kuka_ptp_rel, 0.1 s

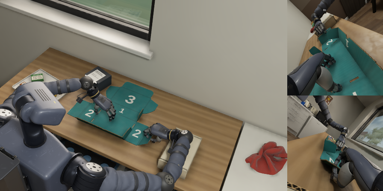R joints 55 41 -55 58 131 -81 -93, 565 -200 807, -3 51 -86, -6 86 51, 0, tips 18 35 106, 19 52 108, 6 44 72, -10 40 64, -21 39 58. L joints 61 33 -66 84 89 -64 -42, 560 80 796, 2 -1 -100, -14 99 -1, 74, tips 8 -2 124, 19 -91 125, 3 -90 125, -12 -84 122, -28 -87 110. Torso joints 603. Base. Camera -410 -649 2160, 64 33 -70, 52 -85 8

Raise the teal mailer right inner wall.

R: PTP_REL {A1 3.37, A2 1.41, A3 -4.17, A4 5.20, A5 -3.86, A6 3.23, A7 5.21}
R: GRIP(0.4)
R: SET_middle({middle_x 0.0, middle_y 0.1, middle_z -1.1})
R: SET_ring({ring_x 0.1, ring_y 0.0, ring_z -1.2})
R: SET_little({little_x 0.2, little_y 0.0, little_z -0.9})
L: PTP_REL {A1 0.06, A2 0.05, A3 0.05, A4 0.04, A5 0.08, A6 -0.08, A7 0.01}
L: GRIP(58.7)
SET_torso({t1 -1.0})
